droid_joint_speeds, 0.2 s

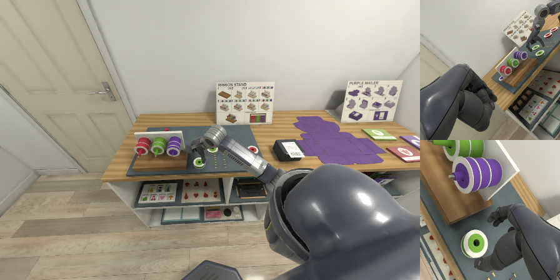R joints 59 48 -71 100 33 -77 25, 535 -255 89, 0 0 -100, 100 0 0, 75, tips 15 2 125, 24 92 125, 6 92 125, -10 40 66, -21 39 60. L joints 69 66 -28 87 104 -103 -38, 438 344 348, 24 -35 -91, -52 74 -42, 0, tips 21 -44 80, 18 -47 124, 6 -44 74, -10 -40 66, -22 -39 60. Torso joints 584. Base. Head -33 42. Camera 103 -44 632, 62 -40 -67, -54 -84 0

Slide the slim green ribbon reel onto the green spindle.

[0.12, -0.31, -0.22, -0.15, -0.29, 0.32, -0.10, 0.24, 0.000, 0.005, 0.000, 0.000, -0.010, 0.000, 0.000, -0.010, 0.000, 0.000, 0.000, 0.000, 0.000, 0.000, 0.000, 0.00, 0.00, 0.00, 0.00, 0.00, 0.00, 0.00, 1.00, 0.000, 0.000, 0.000, 0.000, 0.000, 0.000, 0.000, 0.000, 0.000, 0.000, 0.000, 0.000, 0.000, 0.000, 0.000, 0.002, 0.000, 0.000, 0.00, 0.00, 0.00]
